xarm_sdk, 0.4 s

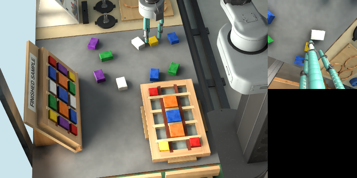R 392 -208 37, -1 0 -100, 98 -22 -1, 51. Base. Camera 590 1051 1351, -5 -60 -80, -99 12 -2
arm.set_servo_cartesian([392.3, -208.3, 37.0, -179.7, 0.0, 77.2])
arm.set_gripper_position(341)
base.move(0.0, 0.0, 0.0)

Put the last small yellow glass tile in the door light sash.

arm.set_servo_cartesian([392.4, -208.3, 30.1, -179.7, 0.0, 77.7])
arm.set_gripper_position(340)
base.move(0.0, 0.1, 0.0)
